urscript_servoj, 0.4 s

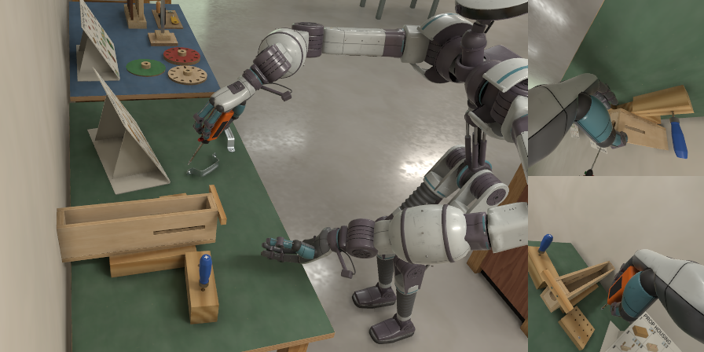R joints 106 20 -76 82 42 -63 37, 929 73 1148, 34 -7 -94, 85 44 28, 36, tips 14 30 152, 30 84 155, 6 88 154. L joints 109 67 -118 101 -71 0 7, 805 339 939, 96 -29 4, 10 47 87, 70, tips 22 -15 153, 30 -106 155, 6 -105 154. Torso joints 487. Base. Camera 1193 1219 1888, -29 -75 -60, -96 26 13
servoj([1.8495, 0.3509, -1.3328, 1.4280, 0.7342, -1.0966, 0.6400]) # right
rq_move(179) # right
set_thumb([0.014, 0.030, 0.152]) # right
set_index([0.030, 0.084, 0.155]) # right
set_middle([0.006, 0.088, 0.154]) # right
servoj([1.9078, 1.1688, -2.0628, 1.7682, -1.2353, -0.0073, 0.1158]) # left
rq_move(106) # left
set_thumb([0.022, -0.015, 0.153]) # left
set_index([0.030, -0.106, 0.155]) # left
set_middle([0.006, -0.105, 0.154]) # left
set_torso([0.487])
set_base([0.000, 0.000, 0.0000])

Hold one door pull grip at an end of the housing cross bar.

servoj([1.9368, 0.3671, -1.2613, 1.3803, 0.9909, -1.0384, 0.3332]) # right
rq_move(211) # right
set_thumb([0.020, 0.067, 0.140]) # right
set_index([0.029, 0.059, 0.146]) # right
set_middle([0.007, 0.074, 0.150]) # right
servoj([2.0399, 0.9718, -2.2803, 1.7610, -0.8855, -0.2018, 0.2130]) # left
rq_move(169) # left
set_thumb([0.022, -0.029, 0.153]) # left
set_index([0.030, -0.088, 0.155]) # left
set_middle([0.006, -0.086, 0.155]) # left
set_torso([0.485])
set_base([0.000, 0.000, 0.0001])
